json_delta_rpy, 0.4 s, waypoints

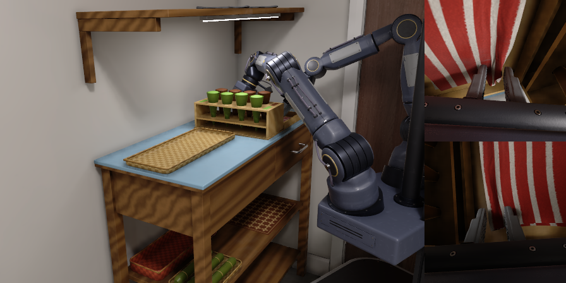R 465 74 30, 35 47 -81, 35 -87 -35, 26. L 643 147 29, 24 45 -86, -36 86 35, 24. Base. Camera -595 1134 412, 78 -55 -30, -59 -81 -2

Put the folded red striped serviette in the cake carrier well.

{"right": {"position": {"x": -8.5, "y": -15.2, "z": 19.9}, "rotation": {"roll": -0.3, "pitch": 0.5, "yaw": 0.0}, "grip": 0.24}, "left": {"position": {"x": -5.8, "y": -12.5, "z": 21.2}, "rotation": {"roll": -0.4, "pitch": -0.1, "yaw": -0.1}, "grip": 0.24}, "base": {"forward": 0.0, "left": -0.1, "turn_left": 0.0}}
